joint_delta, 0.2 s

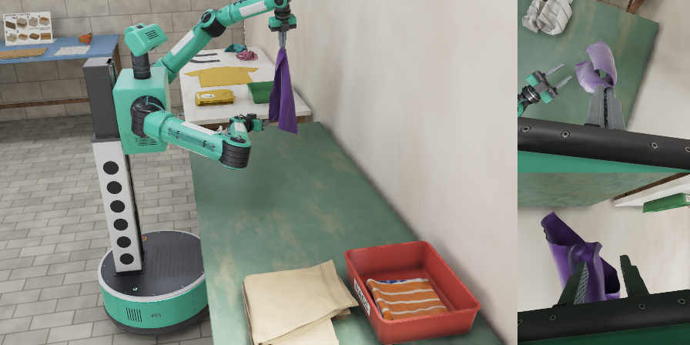R joints 79 38 -97 124 -2 -37 83, 560 40 155, 62 76 -21, -77 63 -1, 43. L joints 133 -2 -117 40 123 -115 131, 662 70 499, 3 28 -96, 99 13 7, 2. Torso joints 549. Base. Camera 287 -2092 968, 10 89 -45, 99 -13 -3

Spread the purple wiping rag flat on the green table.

R487483504469492514499497 L500500500500500500501498 B500500500
